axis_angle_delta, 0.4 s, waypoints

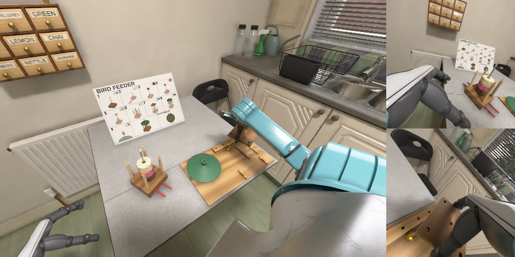R 352 -610 869, 0 -2 -100, 9 -100 2, 96, tips 15 -14 121, 21 109 123, 4 108 123. L 453 32 895, 0 -82 -57, -100 0 0, 96, tips 15 12 123, 21 -106 124, 4 -106 125. Base. Head -45 41. Camera 129 -60 1368, 54 -54 -65, -70 -71 0

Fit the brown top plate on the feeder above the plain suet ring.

right position: 4.5 5.0 5.3; rotation: 0.01 0.02 1.00 17.2; gripper: 9.2; thumb: 0.0 0.7 0.1; index: 0.0 -1.4 0.4; middle: 0.0 -0.3 0.1
left position: 0.0 0.0 0.0
head: 0.1 0.0
